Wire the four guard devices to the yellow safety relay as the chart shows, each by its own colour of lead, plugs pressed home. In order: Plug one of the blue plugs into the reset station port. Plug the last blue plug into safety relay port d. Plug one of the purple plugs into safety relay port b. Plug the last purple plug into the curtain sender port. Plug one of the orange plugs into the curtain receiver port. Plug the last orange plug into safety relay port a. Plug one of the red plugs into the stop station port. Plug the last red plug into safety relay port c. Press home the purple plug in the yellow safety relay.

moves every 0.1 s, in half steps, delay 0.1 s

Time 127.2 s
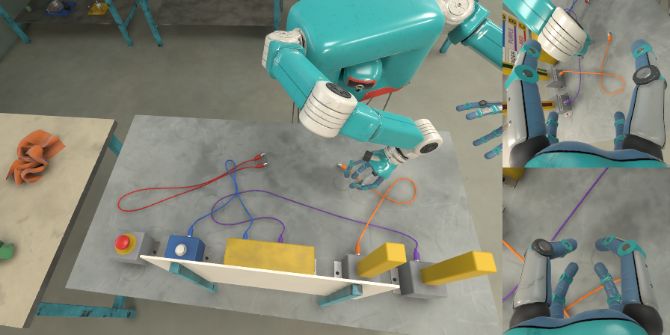C560 R563692346438577487539545580036t500476623i525500623m500525623r475500623e531616350 L626646355420559491492504600126t500573623i573500623m500427623r427500623e698659409

R502508549501556498500e505496503
R501512551501556498500
R501520554501556498500
R502528557499552497500
R502534552499534497500
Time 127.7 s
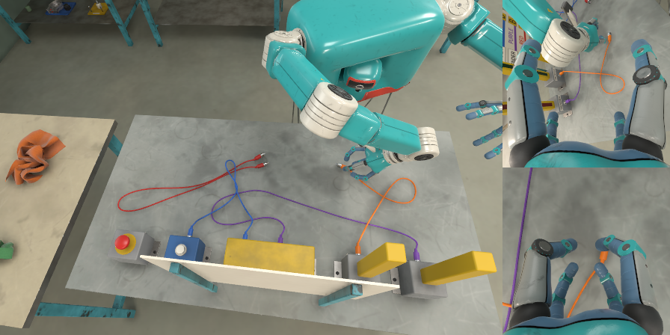C560 R563696360441578520575544550036t500476623i525500623m500525623r475500623e531617350 L626646355420559491492504600126t500573623i573500623m500427623r427500623e698659409

R502536540501516498500
R501524522
R500506507500502500500
hold
hold
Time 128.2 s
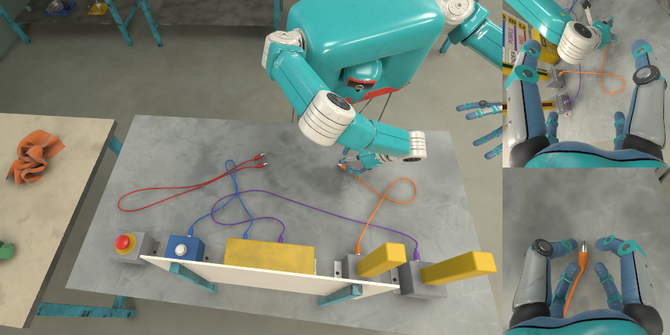C560 R564703368446579529582543537036t500476623i525500623m500525623r475500623e531621349 L626646355420559491492503600126t500573623i573500623m500427623r427500623e698659409

R495512497
R492526493
R495528497
R497520501
R499514502
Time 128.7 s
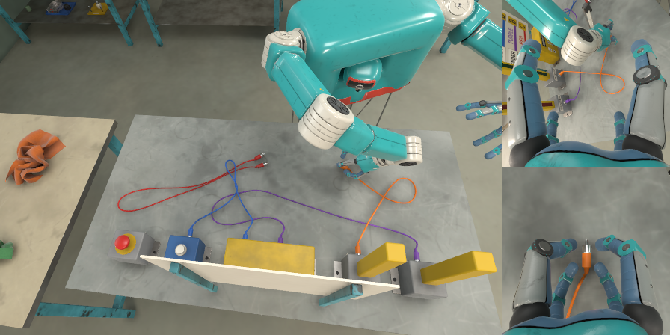C560 R563707367446579529582543537036t500476623i525500623m500525623r475500623e531624348 L626646355420559491492503600126t500573623i573500623m500427623r427500623e698659409

R499510502t500505500i496500500m500496500r505500500
R499506502i495500500m500495500
R499506502t500501500i498500500m500499500r501500500
Rt500507497i489500496m500490496r510500496
Rt500501500i499500500m500500501r500500501
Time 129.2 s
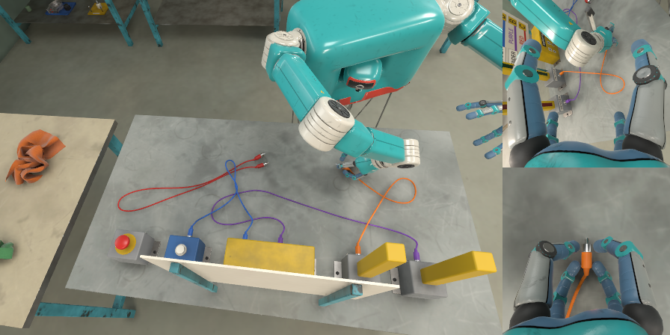C560 R563710367446579529583543537027t500479623i521500623m500520622r481500622e532626348 L626645355420559491492504600126t500573623i573500623m500427623r427500623e698659409

R499500502499500502500
Rt500501501i500500502m500504502r496500502
Rt500504500i497500500
R499500502t500505500i495500500m500504501
Rt500502499i496500498m500499500r502500499
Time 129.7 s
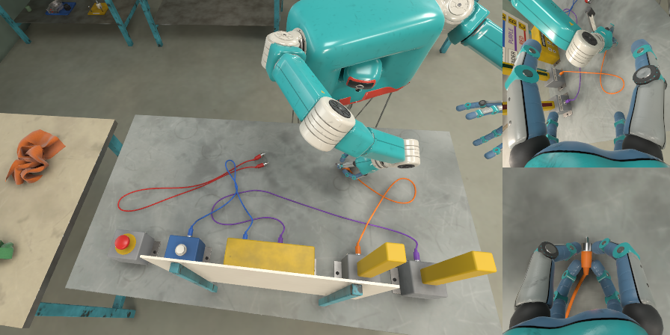C560 R563710367445579529582544536021t500483623i518500623m500518622r483500622e532626348 L626646355420559491492504600126t500573623i573500623m500427623r427500623e698659409

Rt500509494i484500491m500485493r516500492
Rt500518487i472500480m500472482r529500481
Rt500523482i468500472m500465472r536500471
Rt500517487i474500477
Rt500514490
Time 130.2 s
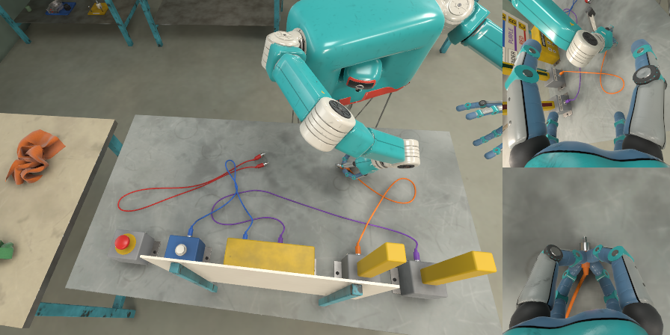C560 R563711368445579529582544536005t500495616i506500617m500514621r484500621e532626348 L626646355420559491492504600126t500573623i573500623m500427623r427500623e698659409

Ri476500479
hold
Rm500468474
Ri476500480
R497496501
R495476497503494495500
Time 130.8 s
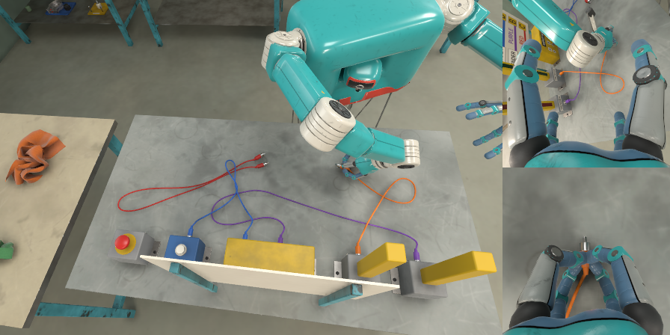C560 R563711367445579529582544536004t500495616i505500616m500513620r484500621e532626348 L626646355420559491492504600126t500573623i573500623m500427623r427500623e698659409

R489454491507486488500
R482446483514474480500
R473452475518462473500
R469462470518458469500
R468470468517456466500
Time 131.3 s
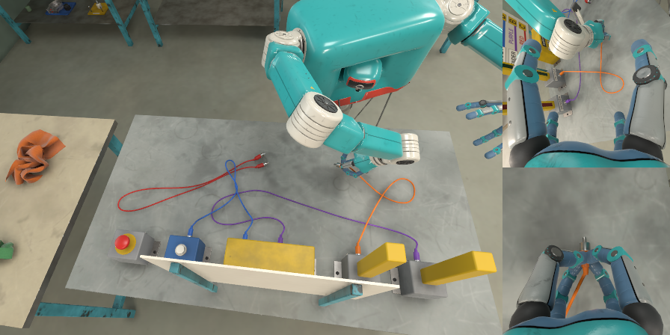C560 R559701364451583527579528555004t500495616i505500617m500513620r484500621e522620347 L626645355420559491492504600126t500573623i573500623m500427623r427500623e698658409

R468478468515454467500i476500479
R466482467510454467500
R466484467508454466500
R465488464504454465500
R466490462499454465500
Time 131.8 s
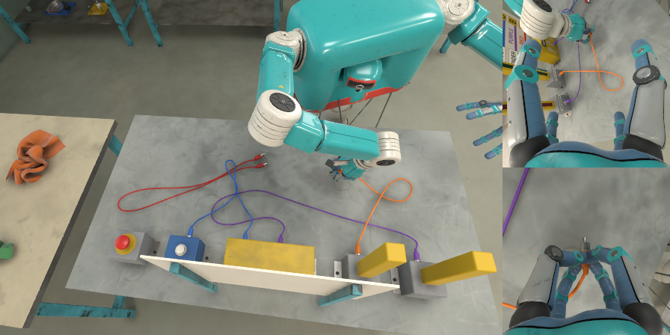C560 R550696353472594521549496587004t500495616i505500617m500513620r484500621e496618348 L626645355420559491492504600126t500573623i573500623m500427623r427500623e698659409

R464492463496454467500m499469474
R463492460490454469500m499469474
R461494459483454469500m499469474r536499471
R461496456477454473500m499469474r536499471
R459496455473454480500m499469474
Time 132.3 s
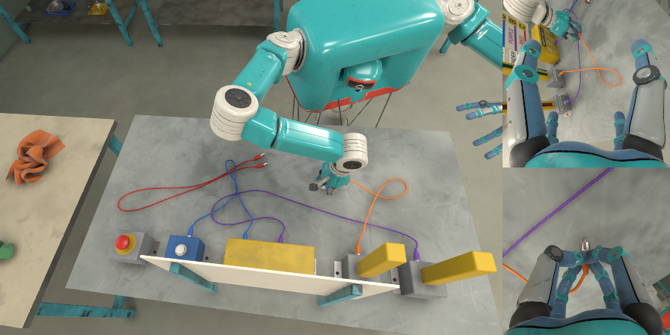C560 R542695343493600507511494599004t500495616i505500617m500513620r484500621e478618353 L626646355420559491492503600126t500573623i573500623m500427623r427500623e698659409

R460496454467456485500m499469474
R460498454463458492500m499469474
R460502454459462499500m499469474
R461504452457464507500m499469474r536499470
R462506450456468516500m499469474r536499470e483502513
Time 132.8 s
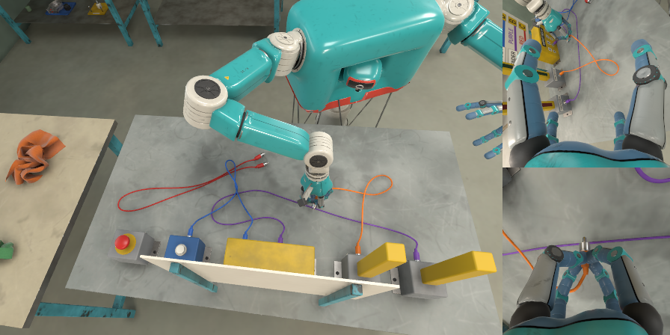C560 R532696329507597477472524593004t500495616i505500617m500513620r484500621e463620363 L626646355420559491492504600126t500573623i573500623m500427623r427500623e698659409

R465510449456472523500m499469474r536499470
R467514446460476530500m499469474r536499470
R469520445462480534500m499469474r536499470
R476520449472486528500m499469474r536499470
R484520460483492518500m499469474r536499470
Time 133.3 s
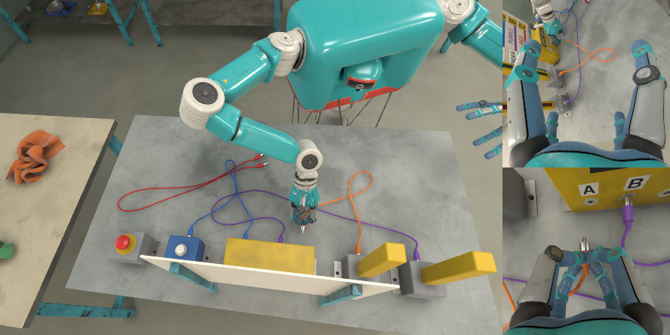C560 R523700314498582443442545568004t500495616i505500617m500513620r484500621e461623363 L626646355420559491492504600126t500573623i573500623m500427623r427500623e698658409

R492510477m499469474r536499470
R497502494m499469474r536499470
R499496502m499469474r536499470
Rm499469474r536499470
R499496502499500502500m499469474r536499470
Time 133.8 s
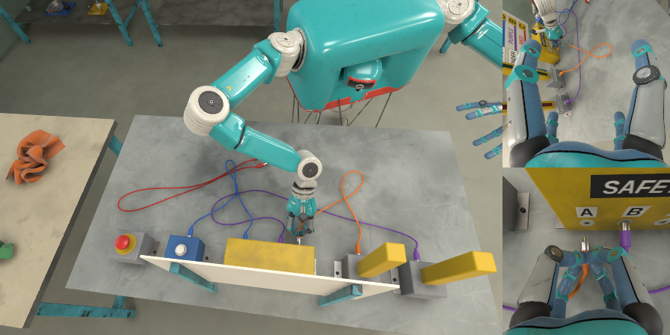C560 R520703308494578437436545563004t500495616i505500617m500513620r484500621e463626361 L626646355420559491492504600126t500573623i573500623m500427623r427500623e698658409

R499496497497502501500m499469474r536499470
R499496495496502500500m498469474r536499470
R497494494496504500500m498469474r536499470
R497494494496504500500m498469474r536498470
R497494494496504500500m498469474r536498470
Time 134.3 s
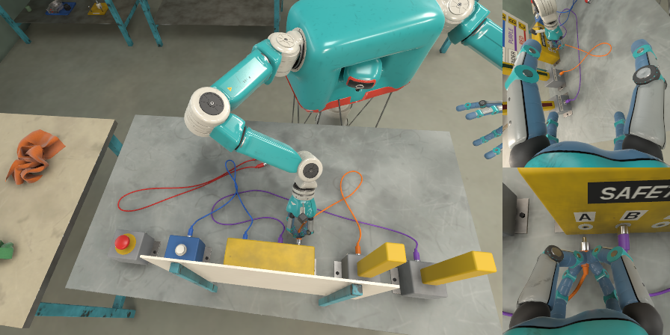C560 R520703307492576435438547563004t500495616i505500617m500513620r484500621e463626360 L626646355420559491492504600126t500573623i573500623m500427623r427500623e698658409

R498496492496504500500m498469474r536498470
R498496492497502501500m498469474r536498470
R498496492m498469474r536498470
R498496492m498469475r536498470
R501496491m498469475r536498470
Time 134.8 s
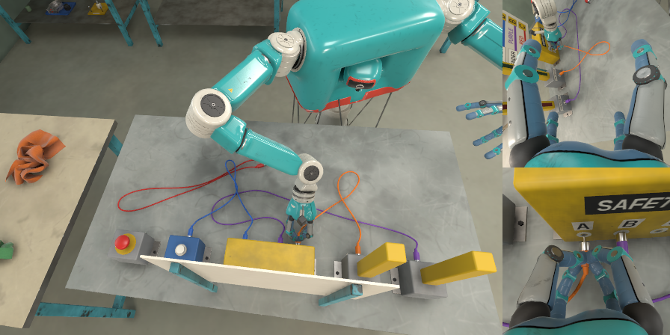C560 R519703304490574434439548563004t500495616i505500617m500513620r484500621e464627360 L626646355420559491492504600126t500573623i573500623m500427623r427500623e698658409

R501496491m498469475r536498470
R499496490m498469475r536498470
R498494487m498469475r536498470
R498494487m500468473r535500471
R497494485
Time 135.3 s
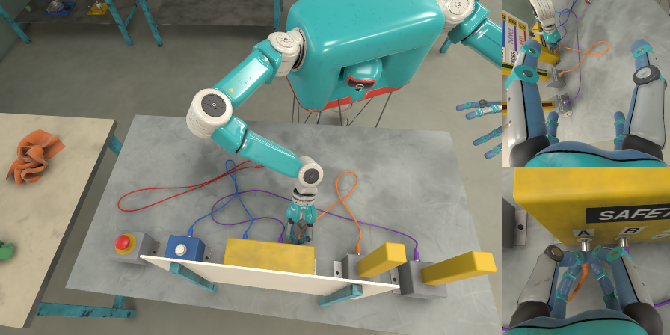C560 R519703303490575434439548563004t500495616i505500616m500513620r484500621e465627359 L626645355420559491492504600126t500573623i573500623m500427623r427500623e698658409

R497494482e509494496
R498494480
R498494480
R497494477
R496494475
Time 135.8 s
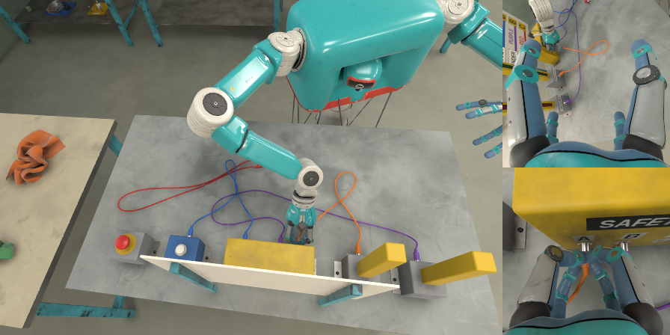C560 R519703301491575435438547563004t500495616i505500616m500513620r484500621e465626359 L626645356420559491492504600126t500573623i573500623m500427623r427500623e698659409

R501500498500500500500
hold
R499500497
hold
hold
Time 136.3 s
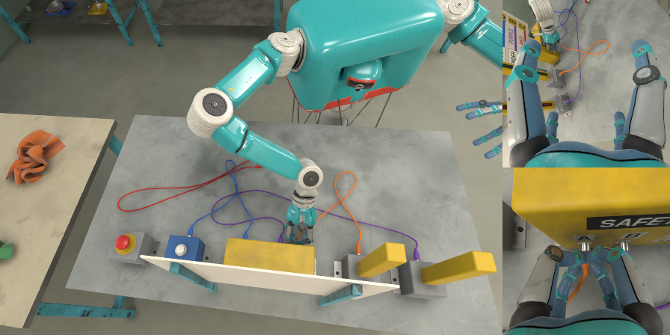C560 R519703301491575435438547563004t500495616i505500617m500513620r484500621e465626359 L626645355420559491492504600126t500573623i573500623m500427623r427500623e698659409

hold
R500498500
R500498504
R501498505
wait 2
R500498507t500507495i487500491m500482489r521500488
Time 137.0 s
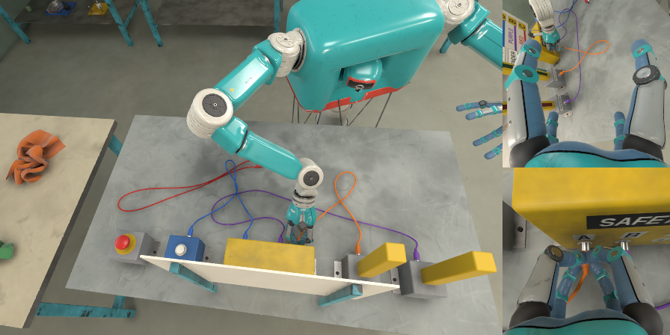C560 R519703301490575435438547563004t500495616i505500617m500513620r484500621e465626359 L626646355420559491492504600126t500573623i573500623m500427623r427500623e698659409

Rt500499500i499500500m500499500r501500500
R502490513t500499500i501500500m500501500r499500500
R501478519i500500499r501500499
R502460524t500500499i500500499m500500499r500500499
R500450528t500493501i507500501m500506500r495500500
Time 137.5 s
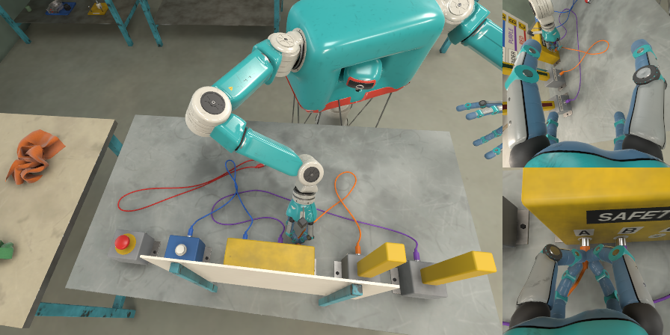C560 R519700304491575435438547563008t500493617i508500618m500514621r483500622e464625360 L626645355420559491492504600126t500573623i573500623m500427623r427500623e698658409

R493460540500498500500t500488504i512500504m500508502r494500501
R485474554500494500500t500487505i513500504m500508502r494500501 L499498502
R474484568500478500500t500490504i511500504m500506502r496500501e448482553
R468486576502460501500t500494502i507500502
R468488572502450501500t500496501
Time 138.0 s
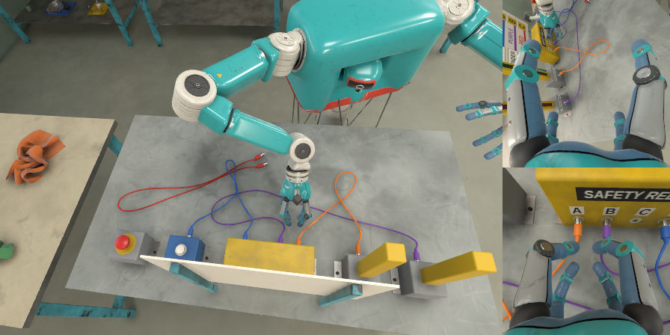C560 R516693317498575434432547556031t500479622i521500622m500523622r477500622e456620368 L626646355420559491492503600126t500573623i573500623m500427623r427500623e698659409

R470492564502446501500i503500501
R475494555502444501500
R477494551502444501500m500501500
R479496548502446501500
R479498544502448501500
